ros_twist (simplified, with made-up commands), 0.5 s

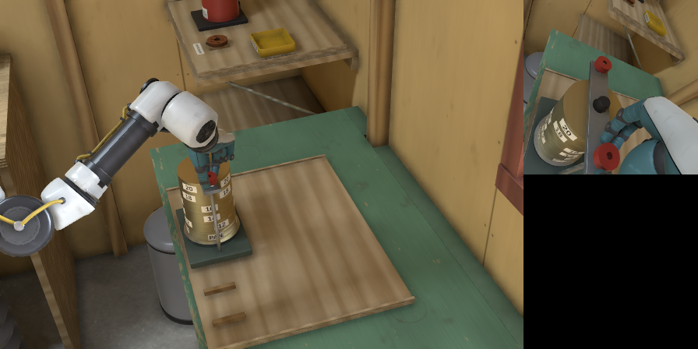R 507 -415 1030, -1 0 -100, 78 62 -1, 28, tips 14 25 124, 24 67 125, 7 68 126, -10 43 56, -22 41 51. Base. Camera -99 -1299 1820, 52 61 -60, 73 -68 -7

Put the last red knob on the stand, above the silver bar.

twist: {linear: {x: 0.001, y: 0.001, z: 0.000}, angular: {x: -0.01, y: -0.01, z: 0.55}}
gripper: {position: 0.009}
thumb: {thumb_x: 0.002, thumb_y: 0.018, thumb_z: -0.003}
index: {index_x: 0.000, index_y: -0.007, index_z: 0.000}
middle: {middle_x: -0.001, middle_y: -0.009, middle_z: -0.004}
ring: {ring_x: 0.001, ring_y: -0.006, ring_z: 0.018}
little: {little_x: 0.000, little_y: -0.004, little_z: 0.015}
cmd_vel: {linear: {x: 0.000, y: 0.000}, angular: {z: 0.000}}
